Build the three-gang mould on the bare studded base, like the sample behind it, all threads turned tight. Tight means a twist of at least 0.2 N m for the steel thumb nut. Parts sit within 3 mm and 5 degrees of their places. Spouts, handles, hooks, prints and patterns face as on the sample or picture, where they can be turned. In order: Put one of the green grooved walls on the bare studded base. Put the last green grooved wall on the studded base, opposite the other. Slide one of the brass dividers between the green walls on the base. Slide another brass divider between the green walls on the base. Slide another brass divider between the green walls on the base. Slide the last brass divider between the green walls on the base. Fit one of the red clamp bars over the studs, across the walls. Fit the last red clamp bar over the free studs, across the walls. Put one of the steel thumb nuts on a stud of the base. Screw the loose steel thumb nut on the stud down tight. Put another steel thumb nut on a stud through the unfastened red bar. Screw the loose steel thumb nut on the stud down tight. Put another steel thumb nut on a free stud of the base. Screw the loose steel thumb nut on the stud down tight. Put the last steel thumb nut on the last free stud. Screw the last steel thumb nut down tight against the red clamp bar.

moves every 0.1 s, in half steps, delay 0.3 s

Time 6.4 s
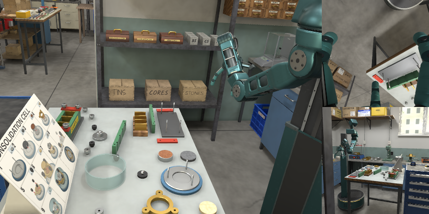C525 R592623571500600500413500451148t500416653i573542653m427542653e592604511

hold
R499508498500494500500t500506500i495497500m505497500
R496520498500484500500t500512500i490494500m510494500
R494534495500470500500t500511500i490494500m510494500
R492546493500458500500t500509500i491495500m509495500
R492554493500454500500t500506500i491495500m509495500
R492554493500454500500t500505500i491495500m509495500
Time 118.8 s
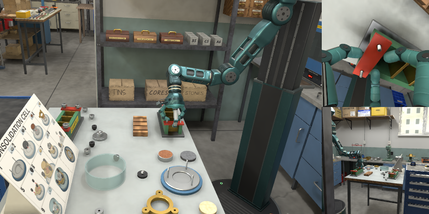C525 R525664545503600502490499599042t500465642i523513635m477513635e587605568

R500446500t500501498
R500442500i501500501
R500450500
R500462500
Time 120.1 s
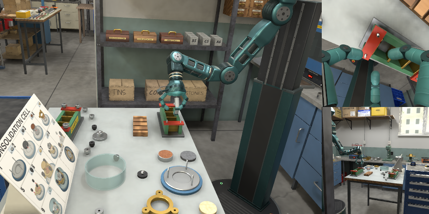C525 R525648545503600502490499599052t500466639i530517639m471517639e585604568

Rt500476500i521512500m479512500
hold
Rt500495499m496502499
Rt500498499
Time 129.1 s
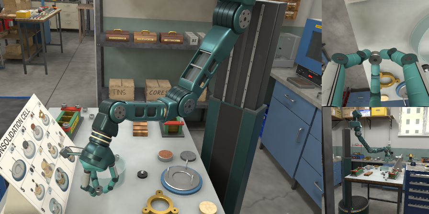C525 R461651411500600501551500586021t500482652i516509652m483510652e521601466

R499496498
R499482498e500482500
R500468500e501466502
R500462500e501460502
R503472500e501470502
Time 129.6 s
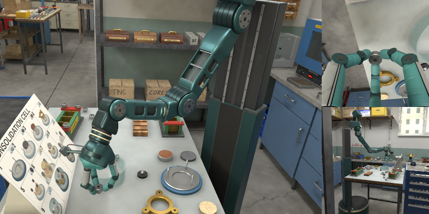C525 R461649411500600501551499586021t500482652i516509652m483510652e521601466

hold
hold
hold
hold
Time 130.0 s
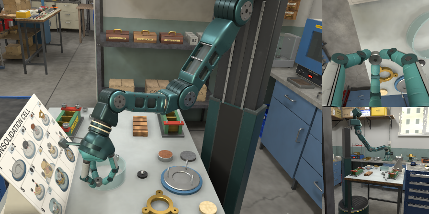C525 R461643411500600501551500586021t500482652i516509652m483510652e521594466

hold
B500500499
B495500496
B486500489
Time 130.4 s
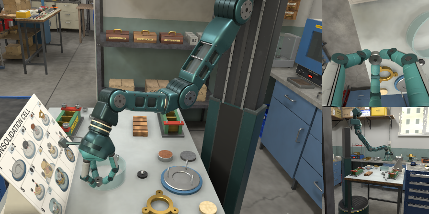C525 R461643411500600501551499586021t500482652i516509652m483510652e521593466

B475500481
B466501474
R505492509 B458501468
R503494508498500501500 B449502462
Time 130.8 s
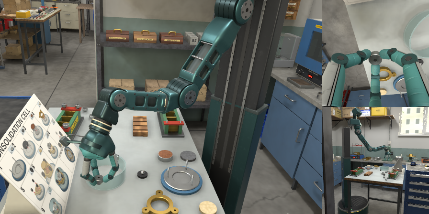C525 R461643415500600501553499585021t500482652i516509652m483510652e522593469

Rt500511495i487493494m512492494 B443502458
R501500502 B437503454
B433503452
B431503450
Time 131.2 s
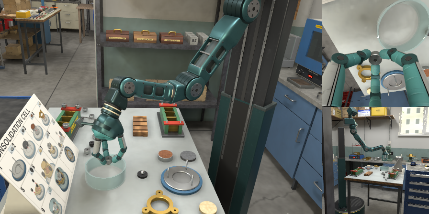C525 R465642442500600501561500579021t500482652i516509652m483510652e530593486

B430503449
B430504448
B431504449
B435503453
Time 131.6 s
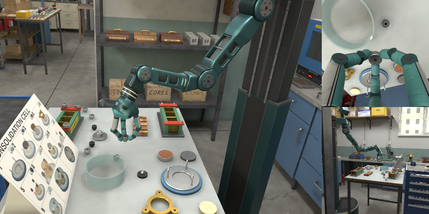C525 R476643479500600500572500570021t500482652i516509652m483510652e546593513

B440503458
B445502460
B451502465
B459502471
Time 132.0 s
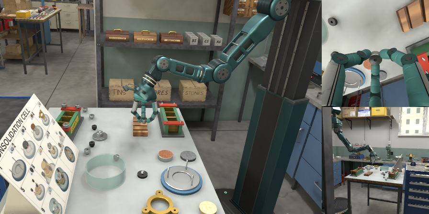C525 R492642514500600500581500558021t500482652i516509652m483510652e567594538

B468501477
B478501486
R496502495 B488501492
hold
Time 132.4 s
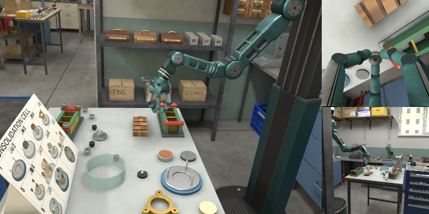C525 R507642537500600500587500550021t500482652i516509652m483510652e585594554

hold
hold
hold
hold
